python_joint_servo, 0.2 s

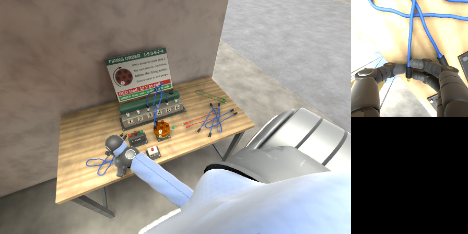R joints 0 1 -20 111 2 -110 70, 577 -57 12, 1 1 -100, 62 -78 0, 8, tips 0 -18 158, 15 9 160, -15 16 159. Torso joints 938. Base. Head -38 50. Camera 115 -51 900, 50 -40 -77, -62 -78 0
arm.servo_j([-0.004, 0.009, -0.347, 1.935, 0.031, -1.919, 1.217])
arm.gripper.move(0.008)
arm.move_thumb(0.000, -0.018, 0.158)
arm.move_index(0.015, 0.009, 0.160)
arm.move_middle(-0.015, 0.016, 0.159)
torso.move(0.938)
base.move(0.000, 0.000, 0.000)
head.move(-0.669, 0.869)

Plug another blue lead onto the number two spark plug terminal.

arm.servo_j([-0.006, 0.007, -0.344, 1.960, 0.033, -1.924, 1.212])
arm.gripper.move(0.000)
arm.move_thumb(0.000, -0.012, 0.155)
arm.move_index(0.015, 0.004, 0.157)
arm.move_middle(-0.015, 0.011, 0.157)
